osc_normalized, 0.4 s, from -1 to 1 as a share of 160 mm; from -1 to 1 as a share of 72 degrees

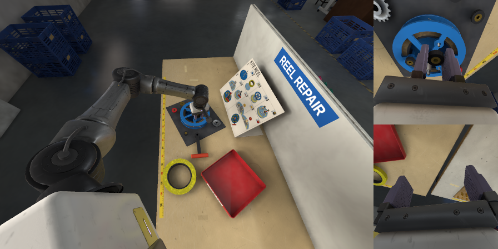R 400 -340 361, 0 0 -100, 0 -100 0, 94. L 507 340 124, 0 0 -100, -92 39 0, 27. Head 52 60. Camera 200 53 742, 30 39 -87, 79 -61 0

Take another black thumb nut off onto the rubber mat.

[0.000, 0.000, 0.000, 0.000, 0.000, 0.000, -1.00, 0.015, -0.117, -0.076, 0.000, 0.000, -0.554, 1.00, 0.000, 0.000]
